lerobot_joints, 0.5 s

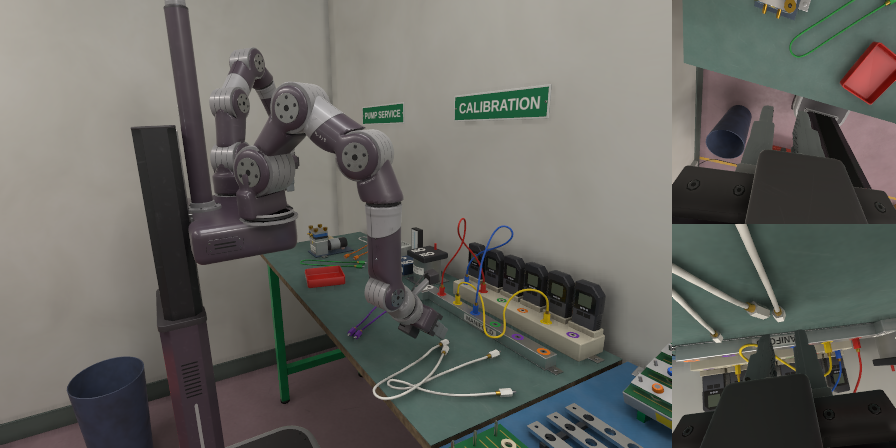R joints 53 41 71 68 113 48 1, 386 -366 55, 72 18 -67, -24 97 1, 23. L joints 42 6 23 115 0 36 -36, 293 395 304, 0 0 -100, 10 -99 0, 23. Torso joints 822. Base. Camera -150 -1020 533, 40 88 -25, 91 -42 -5
{"right_j1.pos": 52.9, "right_j2.pos": 40.5, "right_j3.pos": 71.3, "right_j4.pos": 68.2, "right_j5.pos": 113.0, "right_j6.pos": 48.3, "right_j7.pos": 0.6, "right_grip.pos": 24, "left_j1.pos": 41.7, "left_j2.pos": 5.8, "left_j3.pos": 23.1, "left_j4.pos": 114.8, "left_j5.pos": 0.3, "left_j6.pos": 36.1, "left_j7.pos": -36.1, "left_grip.pos": 24, "t1.pos": 821.8, "forward.pos": 0.0, "left.pos": 0.0, "turn_left.pos": 0.0}

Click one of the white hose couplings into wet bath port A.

{"right_j1.pos": 45.1, "right_j2.pos": 46.1, "right_j3.pos": 69.3, "right_j4.pos": 62.2, "right_j5.pos": 120.9, "right_j6.pos": 43.2, "right_j7.pos": 3.1, "right_grip.pos": 24, "left_j1.pos": 41.7, "left_j2.pos": 5.8, "left_j3.pos": 23.1, "left_j4.pos": 114.8, "left_j5.pos": 0.4, "left_j6.pos": 36.1, "left_j7.pos": -36.1, "left_grip.pos": 24, "t1.pos": 821.8, "forward.pos": 0.0, "left.pos": 0.0, "turn_left.pos": 0.0}
